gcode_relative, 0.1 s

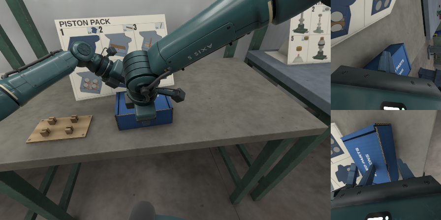R 475 8 882, 48 4 -88, -87 -6 -48, 60. L 611 25 889, 9 -74 -66, -56 -59 58, 0. Base. Head -7 40. Camera 113 -11 1193, 76 -10 -65, -13 -99 0

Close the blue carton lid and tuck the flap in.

T1 G91 G1 X-0.2 Y-0.1 Z-1.7 A0.0 B0.1 C0.0 S60.1
T2 G91 G1 X0.0 Y0.0 Z0.0 A0.0 B0.0 C0.0 S2.5
